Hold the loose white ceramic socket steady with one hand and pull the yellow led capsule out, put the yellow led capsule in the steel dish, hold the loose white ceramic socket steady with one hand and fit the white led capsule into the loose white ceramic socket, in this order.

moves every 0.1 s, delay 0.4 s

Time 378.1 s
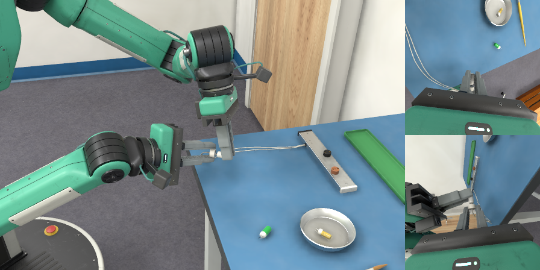C533 R499625432586526544491593464016e367647393 L509626427519594471472477407011e480618523

L493499501
hold
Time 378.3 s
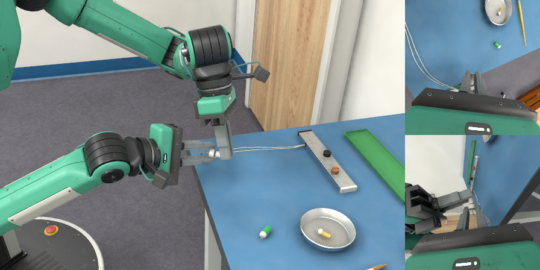C533 R499625432586526544490593464016e367647393 L507626427519594471472477407011e480616524

hold
L497500499
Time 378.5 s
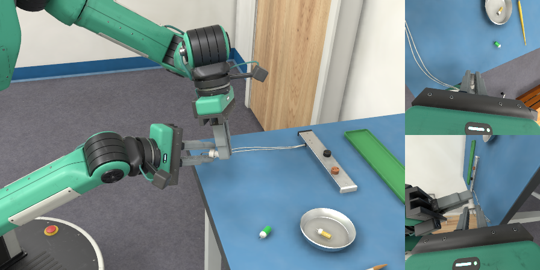C533 R499625432586526544491593464016e367647393 L507626428519594471472477407011e481616525

L500500499
L502499499
